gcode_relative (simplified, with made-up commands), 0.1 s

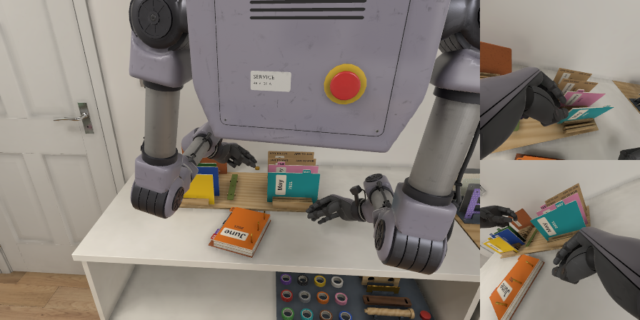R 353 -32 82, -19 86 -47, 98 13 -15, 4, tips 15 37 125, 21 57 125, 5 57 125, -12 57 122, -30 58 110. L 470 182 173, 7 -82 -57, -97 -19 15, 9, tips 15 -35 124, 22 -59 125, 5 -59 125, -11 -40 66, -27 -38 59. Base. Camera -479 -27 690, 86 23 -46, 25 -97 -2

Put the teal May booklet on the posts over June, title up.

T2 G91 G1 X3.6 Y-4.9 Z-10.7 A0.9 B-2.4 C-1.0 S9.1
